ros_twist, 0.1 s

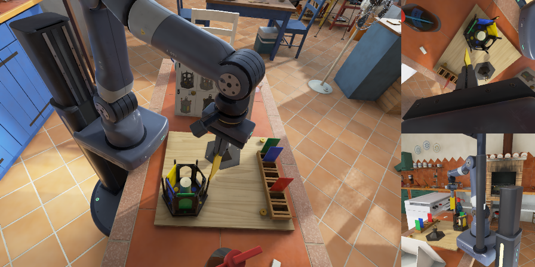R 463 -48 344, 0 2 -100, -99 14 0, 2. Base. Camera 521 -353 748, -24 61 -75, 89 45 8

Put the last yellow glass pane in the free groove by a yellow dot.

twist: {linear: {x: -0.067, y: -0.085, z: -0.039}, angular: {x: 0.02, y: -0.02, z: 0.34}}
gripper: {position: 0.000}
cmd_vel: {linear: {x: 0.000, y: 0.000}, angular: {z: 0.00}}
